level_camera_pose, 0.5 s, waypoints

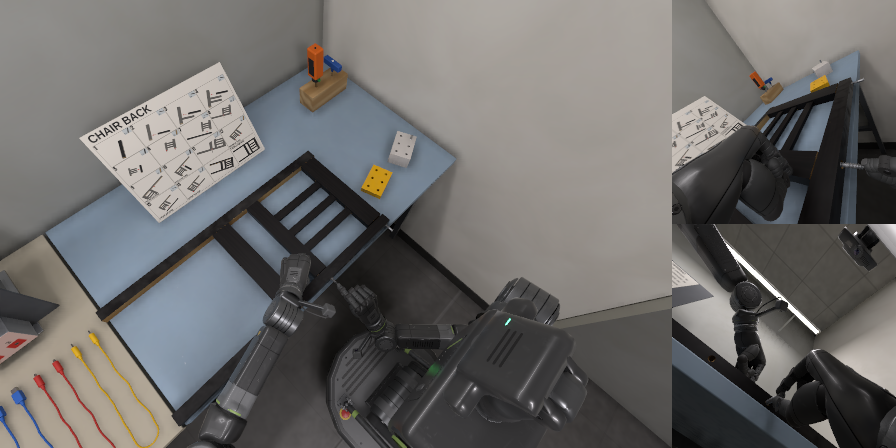R 77 917 227, -69 -7 72, 0 -100 -9, 0, tips 16 38 124, 17 54 126, 6 45 63, -10 43 56, -22 42 51. L -25 895 279, 12 93 34, -6 35 -94, 0, tips 21 -44 80, 17 -48 124, 6 -44 75, -10 -41 66, -22 -39 60. Base. Camera 930, 6 90 43, 100 -7 0
R519729307431493572500400491000t500500500i500500500m500500500r500500500l500500500 L494724320512593534494535406000t500500500i500500500m500500500r500500500l500500500 B500500500

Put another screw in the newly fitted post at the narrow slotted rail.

R517729309431493572500400491000t501508497i501491497 L494726319512594532494533406000t500501501i501504498l499500500
